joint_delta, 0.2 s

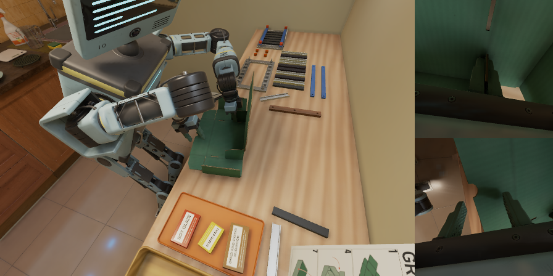R joints 138 -2 -121 137 65 -70 54, 303 -22 13, 38 0 -92, 92 -1 38, 60. L joints 111 35 -96 116 -110 80 -100, 469 119 16, 20 -2 -98, 5 100 -1, 2. Torso joints 407. Base. Camera 503 -587 677, -17 64 -75, 98 18 -7

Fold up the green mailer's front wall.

R509501488484497513494500 L486499489491492489495498 T499 B500500500
